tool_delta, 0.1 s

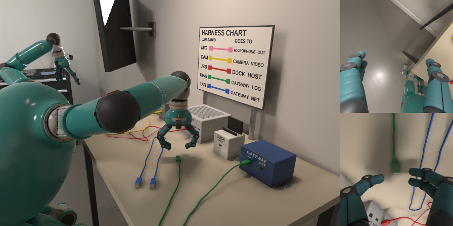R 29 386 773, 0 100 -1, -100 0 -2, 47, tips 0 -33 130, 12 32 131, -12 32 131. L -578 267 1388, 12 97 23, 89 0 -46, 126, tips 0 75 145, 12 -74 147, -12 -74 147. Base. Camera 432, 0 31 95, 100 0 0

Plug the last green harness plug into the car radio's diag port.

R504499510500500500491t500507500i500492500m500491500 L500500500 B500500500
